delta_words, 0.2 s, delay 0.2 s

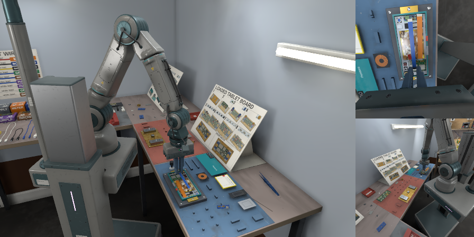R 1 584 795, 0 100 -1, -93 0 -36, 8. Base. Camera 636, 0 41 91, 100 0 0

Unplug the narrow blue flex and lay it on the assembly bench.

R right 3 up 3 away 8 tipaway 0 close 2 B500500500
